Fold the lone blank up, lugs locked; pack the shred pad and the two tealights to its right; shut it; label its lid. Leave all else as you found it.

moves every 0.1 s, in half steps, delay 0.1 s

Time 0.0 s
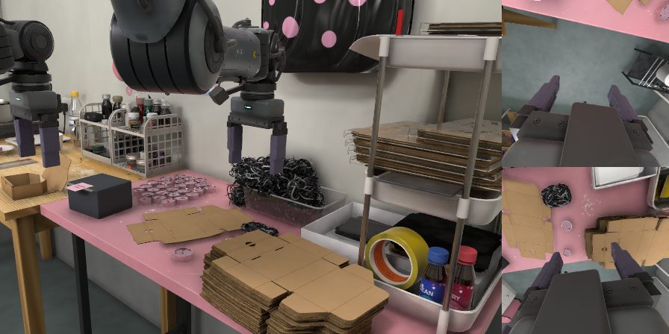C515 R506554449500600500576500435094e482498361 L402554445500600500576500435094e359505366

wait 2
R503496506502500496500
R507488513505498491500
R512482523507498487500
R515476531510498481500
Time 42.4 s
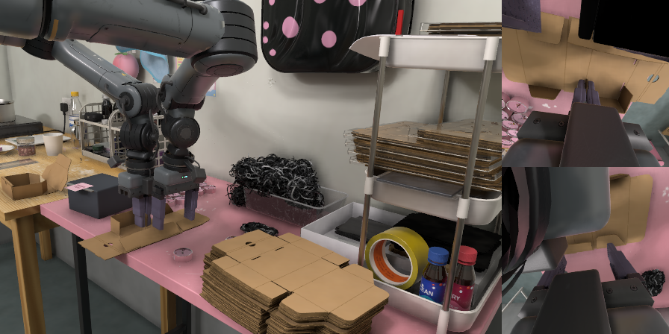C515 R461592473494600504565501576093e494493409 L440603486499600499435499424006e381494507

R488502421495500492500
R487522431493500493500
R488544463
R491558491
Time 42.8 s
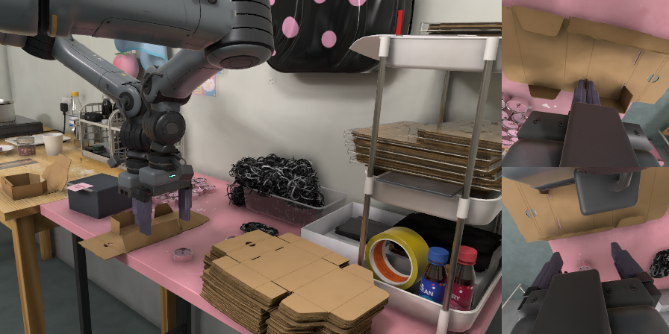C515 R458594458500600501565499576094e497495405 L440603486500600499435499424006e381494507

R494542501
hold
hold
hold
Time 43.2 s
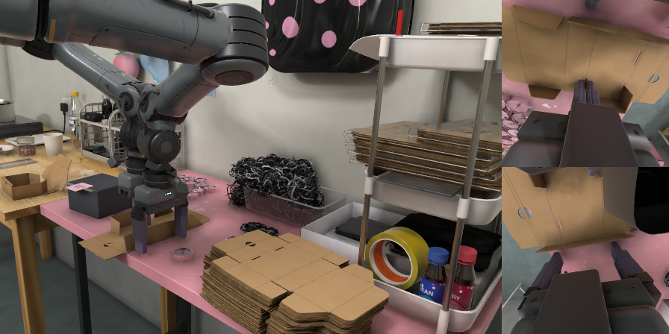C515 R457601458500600500565500576094e496498406 L440603486500600499435499424006e381494507

hold
R500500500
hold
hold
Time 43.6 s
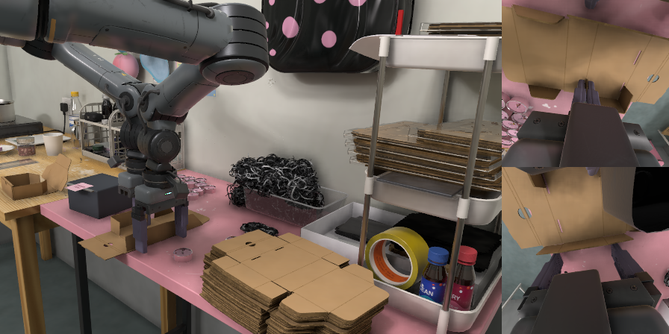C515 R457601458500600500565500576094e496498406 L440603486500600499435499424006e381494507

hold
hold
hold
hold
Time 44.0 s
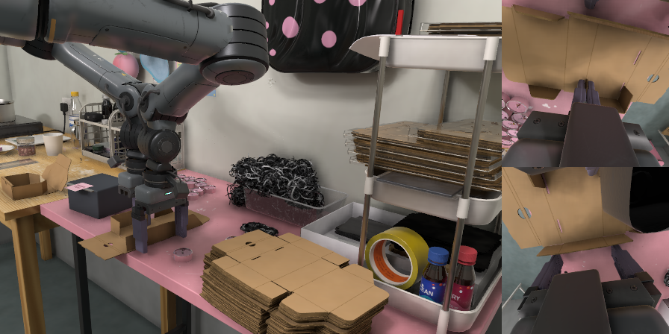C515 R457601458500600500565500576094e496498406 L440603486500600499435499424006e381494507

hold
hold
hold
hold
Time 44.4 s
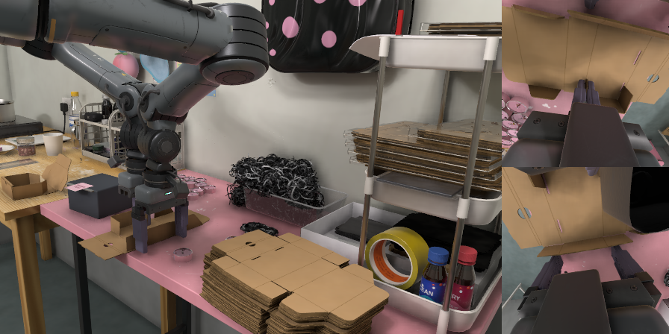C515 R457601458500600500565500576094e496498406 L440603486500600499435499424006e381494507

hold
hold
hold
R494504505507502507500
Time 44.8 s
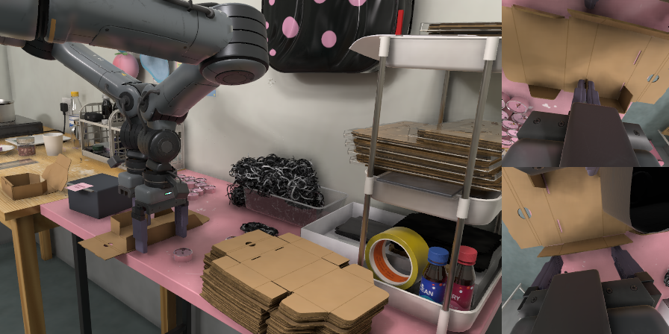C515 R457601458500600500565500576094e496498406 L440603486500600499435499424006e381494507

R487508511511502515500
R479506516
R470504523502500504500
R470502525
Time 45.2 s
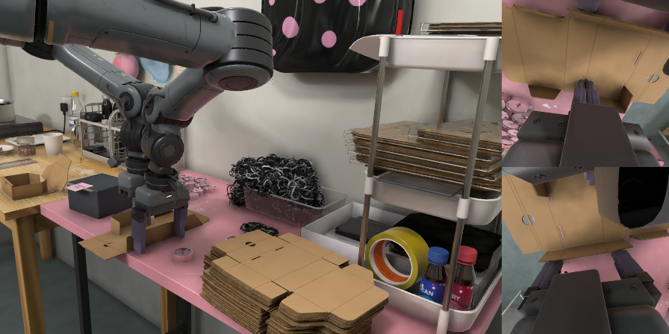C515 R455602461494600505566500575094e496501405 L440603486500600500435499424006e381494507

R472500521
R479498516e486498519
R483500514e488496517
R489500509
